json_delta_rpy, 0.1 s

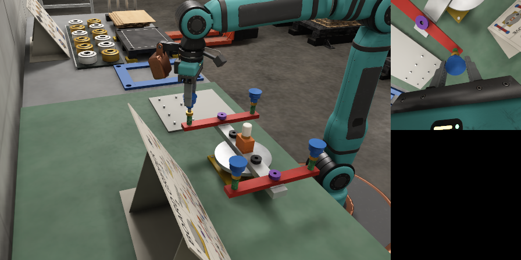R 608 -92 178, 0 0 -100, 57 82 0, 39. Base. Camera 942 716 632, -34 -77 -54, -92 38 4

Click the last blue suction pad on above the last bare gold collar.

{"arm": {"position": {"x": -0.1, "y": 0.1, "z": -3.5}, "grip": 0.26}}
